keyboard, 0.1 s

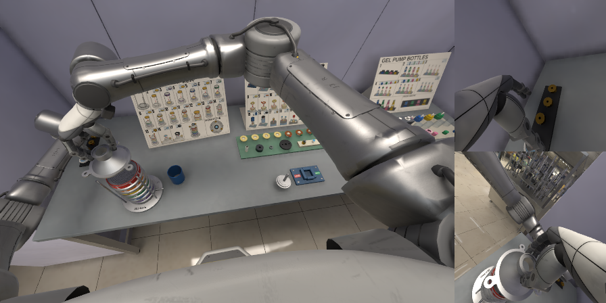R -351 382 278, 0 100 0, -92 0 -39, 40, tips 14 22 134, 26 78 135, 7 77 135, -11 47 60. L -678 620 491, 0 100 0, 85 0 -52, 101, tips 9 7 134, 25 -110 136, 7 -111 136, -11 -43 72. Base. Camera 1484, 0 81 59, 100 0 0

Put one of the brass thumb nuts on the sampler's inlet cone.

R> f12 x15 L> f1 x18 thumb 0 -4 0 index 0 4 0 middle 0 3 1
